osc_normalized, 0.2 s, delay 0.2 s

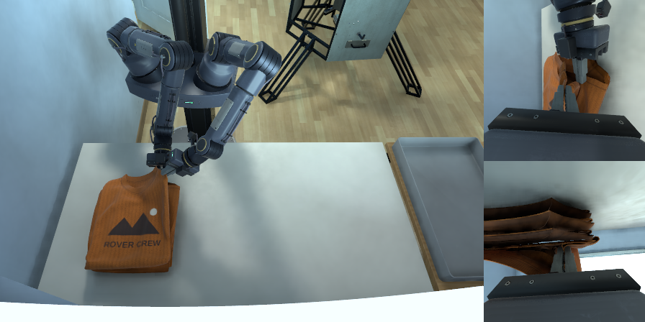R 550 33 81, 92 17 -36, -18 98 0, 2. L 546 65 175, 13 -73 -67, -12 66 -74, 3. Base. Camera 1075 381 1132, -54 -5 -84, -14 99 3

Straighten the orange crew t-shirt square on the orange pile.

[0.010, -0.034, -0.001, 0.000, 0.000, 0.000, 1.00, 0.000, 0.000, 0.000, 0.000, 0.000, 0.000, 1.00, 0.000, 0.000, 0.000]
